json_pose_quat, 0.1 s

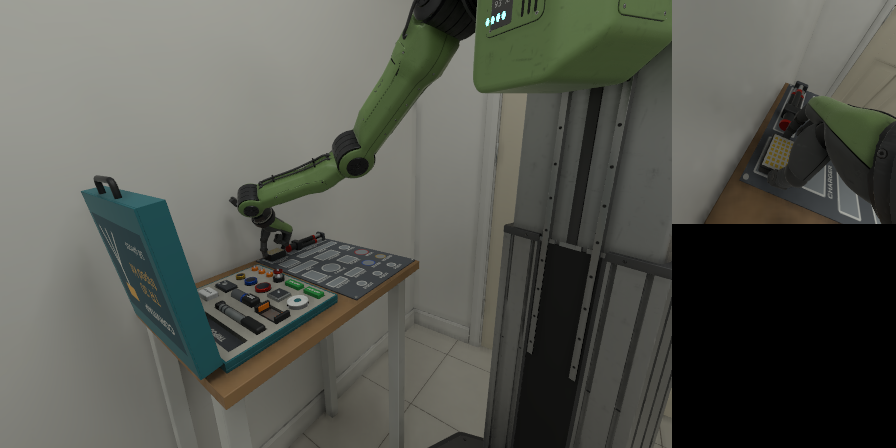R 346 -598 834, 13 -25 -96, -90 -43 -1, 35, tips 14 12 124, 15 79 125, 6 45 63, -10 43 55. Base. Camera 501 303 1159, -36 -89 -27, -92 39 -6
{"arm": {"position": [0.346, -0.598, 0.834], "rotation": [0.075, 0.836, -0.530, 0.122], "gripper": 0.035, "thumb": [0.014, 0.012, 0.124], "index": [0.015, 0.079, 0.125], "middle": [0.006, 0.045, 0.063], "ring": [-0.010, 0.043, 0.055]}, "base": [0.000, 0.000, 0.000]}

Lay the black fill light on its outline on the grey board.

{"arm": {"position": [0.347, -0.598, 0.832], "rotation": [0.074, 0.836, -0.530, 0.122], "gripper": 0.020, "thumb": [0.014, 0.016, 0.124], "index": [0.015, 0.075, 0.125]}}
